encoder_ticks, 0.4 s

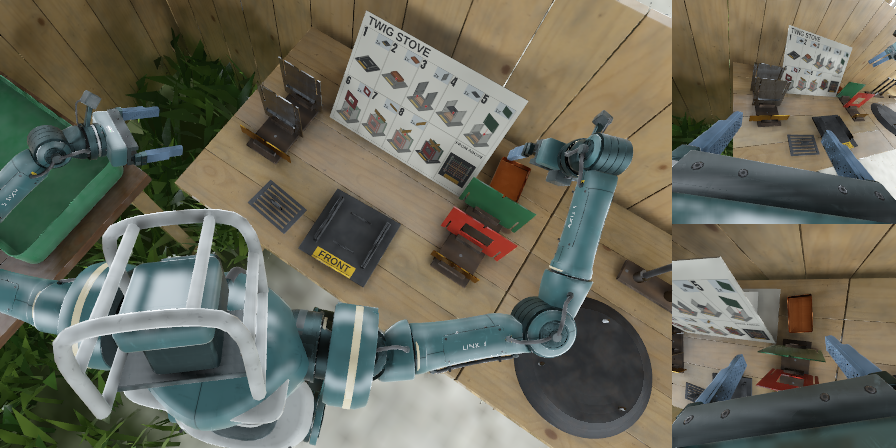R joints 94 77 -68 73 -89 95 7, 479 -550 256, 34 12 -93, -16 -97 -18, 110. L joints 30 87 -16 126 -65 44 -11, 431 229 275, 54 -70 -47, -74 -66 14, 110. Torso joints 358. Base. Camera 7 -187 1122, 31 4 -95, 15 -99 1
3115,2922,1276,2874,1038,3134,2132,110,2390,3036,1869,3483,1307,2546,1918,110,358,0,0,2048

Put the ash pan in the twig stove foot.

3023,2920,1241,2881,998,2997,2160,91,2389,3036,1869,3483,1307,2546,1917,110,358,0,0,2048
